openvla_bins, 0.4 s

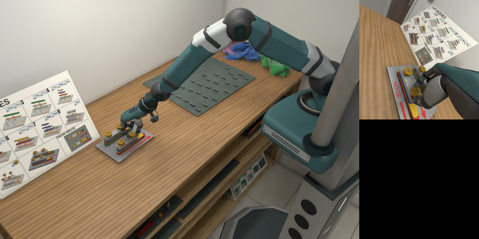R -188 56 1267, -3 77 64, -99 -10 7, 9, tips 7 30 124, 21 62 125, 7 45 69. Base. Camera 924, 3 -77 -64

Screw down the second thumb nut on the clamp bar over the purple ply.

128 128 128 128 128 128 37 128 114 131 125 142 132 128 128 128 128 128 128
